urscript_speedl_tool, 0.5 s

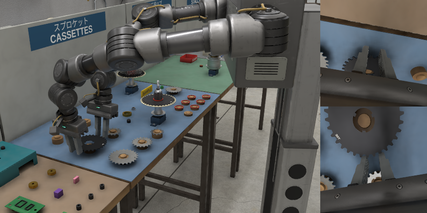R -221 610 1219, -8 99 -13, -86 0 50, 22. L -291 608 1097, 8 99 13, -87 0 50, 22. Base. Camera 648, 0 38 93, 100 0 0

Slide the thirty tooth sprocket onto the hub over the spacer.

speedl(in_tool([-0.062, 0.001, -0.158, 0.03, 0.00, -0.16]), a=5) # right
rq_move(204) # right
speedl(in_tool([-0.113, -0.020, -0.128, -0.02, 0.00, -0.16]), a=5) # left
rq_move(204) # left
set_base([0.000, 0.000, 0.000])
